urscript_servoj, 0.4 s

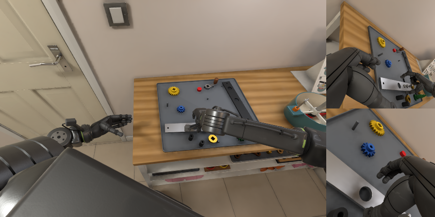R joints 72 23 -101 109 31 -67 74, 464 26 48, 2 -4 -100, 90 43 0, 56, tips 13 5 104, 20 74 106, 5 73 106, -8 33 56, -18 33 50. L joints -43 13 37 128 103 -59 30, 299 265 126, 29 -96 -3, -89 -29 36, 81, tips 13 10 103, 18 -89 104, 3 -90 105, -11 -90 102, -24 -88 86. Torso joints 778. Base. Camera 119 31 589, 54 24 -81, 41 -91 0
servoj([1.2633, 0.4014, -1.7700, 1.8978, 0.5459, -1.1736, 1.2999]) # right
rq_move(79) # right
set_thumb([0.013, 0.005, 0.104]) # right
set_index([0.020, 0.074, 0.106]) # right
set_middle([0.005, 0.073, 0.106]) # right
set_ring([-0.008, 0.033, 0.056]) # right
set_little([-0.018, 0.033, 0.050]) # right
servoj([-0.7579, 0.2226, 0.6388, 2.2382, 1.8030, -1.0263, 0.5286]) # left
rq_move(0) # left
set_thumb([0.013, 0.010, 0.103]) # left
set_index([0.018, -0.089, 0.104]) # left
set_middle([0.003, -0.090, 0.105]) # left
set_ring([-0.011, -0.090, 0.102]) # left
set_little([-0.024, -0.088, 0.086]) # left
set_torso([0.778])
set_base([0.000, 0.000, 0.0000])

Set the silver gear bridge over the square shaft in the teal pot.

servoj([1.2256, 0.3855, -1.8072, 1.8479, 0.4919, -1.1359, 1.3303]) # right
servoj([-0.7588, 0.2234, 0.6403, 2.2411, 1.8032, -1.0260, 0.5315]) # left
set_torso([0.777])
set_base([0.000, 0.000, -0.0001])
